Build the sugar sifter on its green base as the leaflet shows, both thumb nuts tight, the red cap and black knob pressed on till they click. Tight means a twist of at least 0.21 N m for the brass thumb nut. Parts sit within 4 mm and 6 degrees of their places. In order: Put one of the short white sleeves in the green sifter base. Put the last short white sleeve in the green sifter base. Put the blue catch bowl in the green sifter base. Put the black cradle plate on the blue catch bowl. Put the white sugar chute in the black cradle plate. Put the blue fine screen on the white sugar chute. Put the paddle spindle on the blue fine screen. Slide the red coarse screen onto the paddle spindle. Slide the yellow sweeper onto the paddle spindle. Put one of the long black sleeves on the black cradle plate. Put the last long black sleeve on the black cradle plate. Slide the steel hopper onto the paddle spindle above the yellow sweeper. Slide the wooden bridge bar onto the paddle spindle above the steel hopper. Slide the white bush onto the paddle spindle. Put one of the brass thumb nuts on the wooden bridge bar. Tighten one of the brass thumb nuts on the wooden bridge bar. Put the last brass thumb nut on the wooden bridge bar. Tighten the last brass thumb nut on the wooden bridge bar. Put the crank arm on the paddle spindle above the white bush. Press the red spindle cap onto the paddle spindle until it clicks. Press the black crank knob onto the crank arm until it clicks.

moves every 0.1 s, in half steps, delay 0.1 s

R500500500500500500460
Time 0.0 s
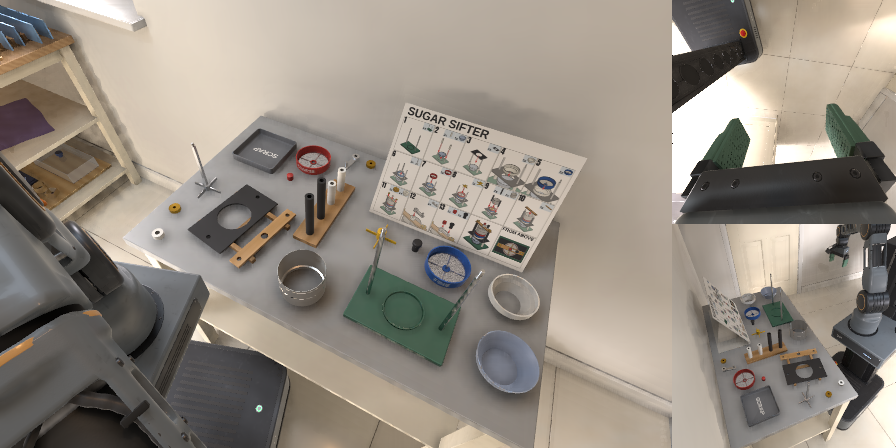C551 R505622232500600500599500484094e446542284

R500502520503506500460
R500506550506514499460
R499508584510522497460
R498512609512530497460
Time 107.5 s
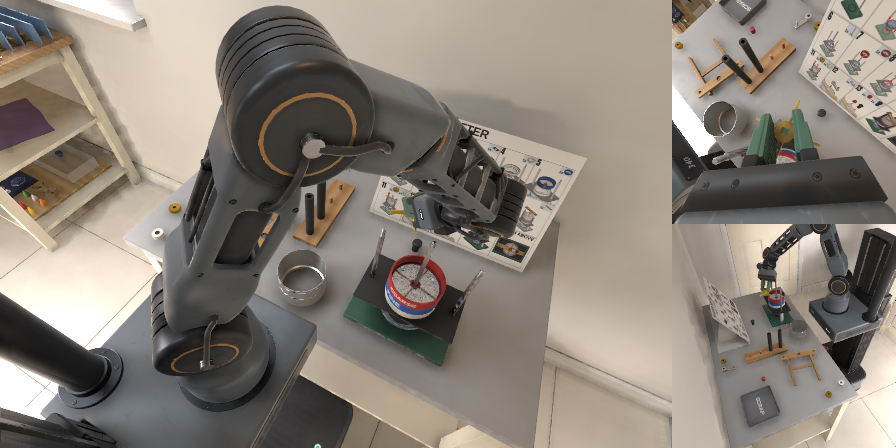C551 R547619358477570567594499533022e490534304

R515444416500544500500
R514468418500532500500
R511494436498516499500
R507506460497506500500
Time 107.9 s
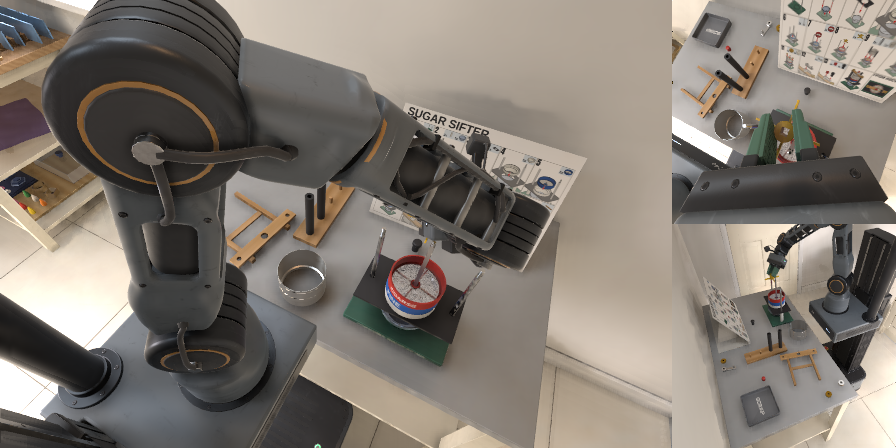C551 R550608342497570572600499506022e479531299

R503506482
R501502496500500500500
hold
hold
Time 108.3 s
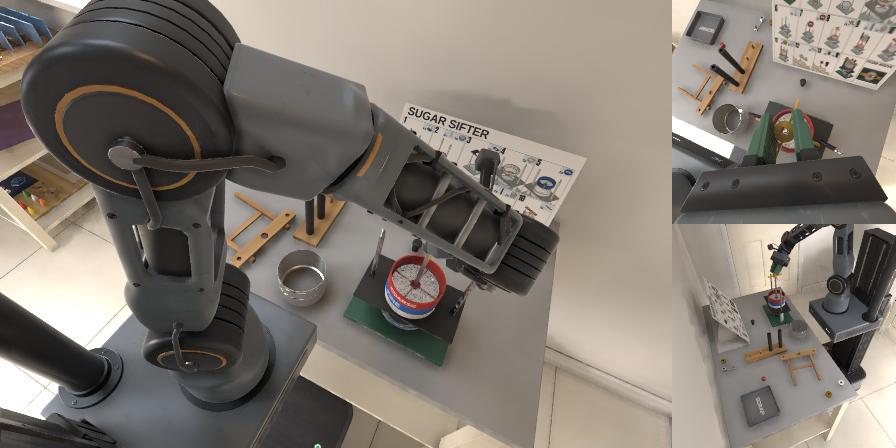C551 R551609337499570571600499502022e479531298

R499504502500498500500
R496508502499496502500
R496508502
R499508502
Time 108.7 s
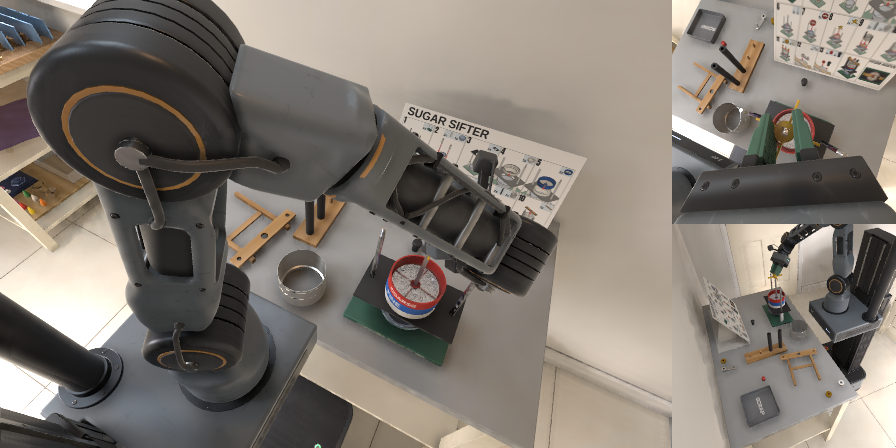C551 R550610337497571571600500504022e480531298

R500510500
R500510500
R500510500
R500510500
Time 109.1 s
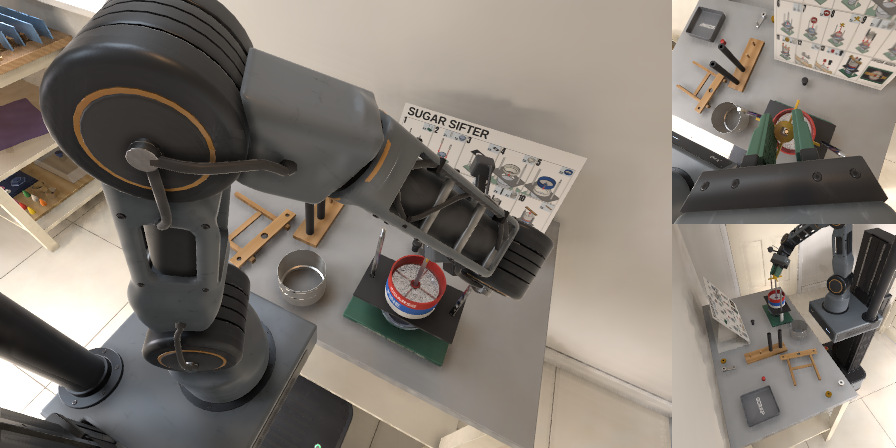C551 R550612337497571571600500504022e481532298

R500510500
R500508500
R500508500
R500508500
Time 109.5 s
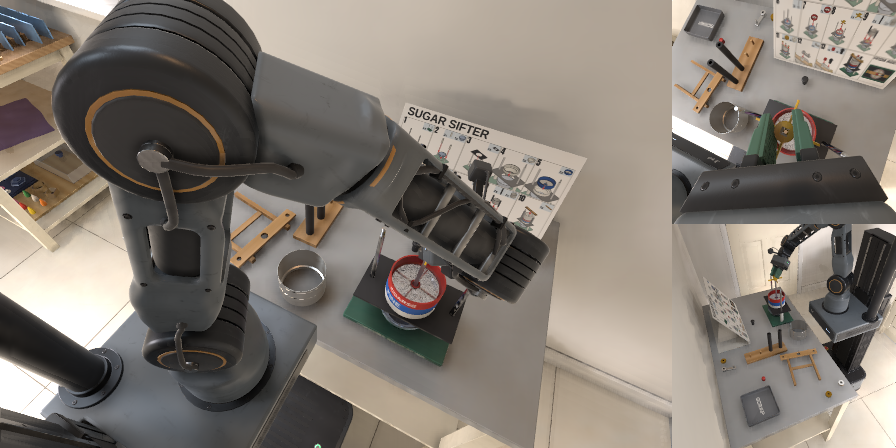C551 R550614337497571571600500504022e482532298

R500508500
hold
hold
hold
R500524500
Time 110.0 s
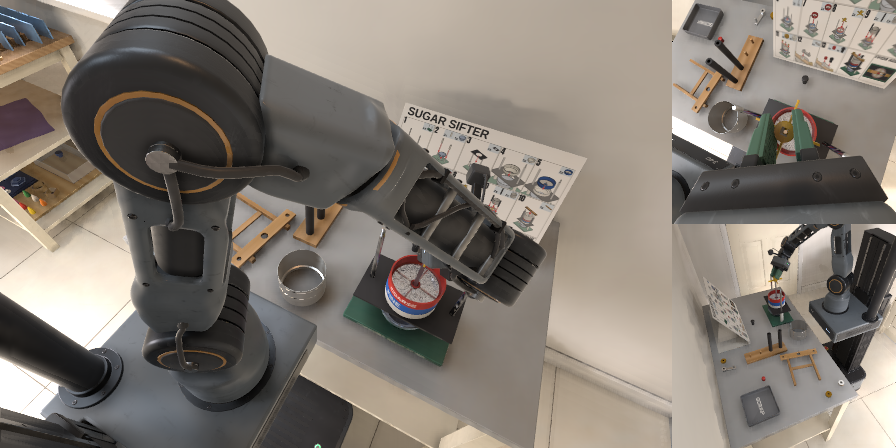C551 R550616337497571571600500504022e483532298

R500548500
R500562500
R500568500
R500570500
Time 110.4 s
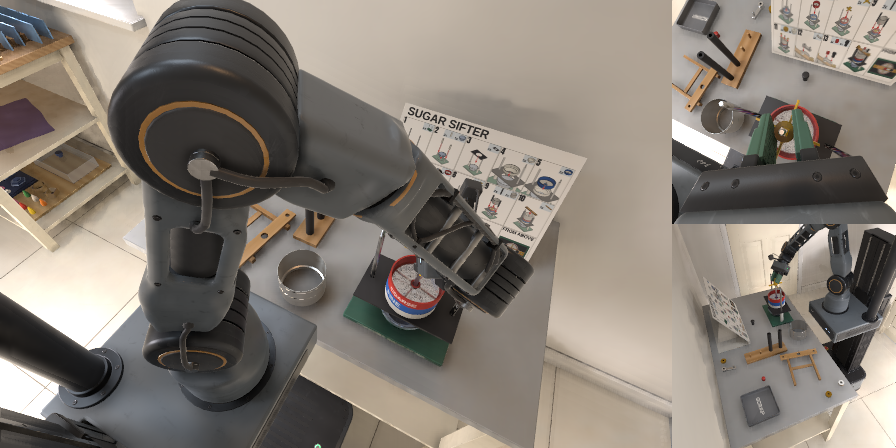C551 R550627337497571571600500504022e492535299

R500568500
R501564498
R501560498
R500544500
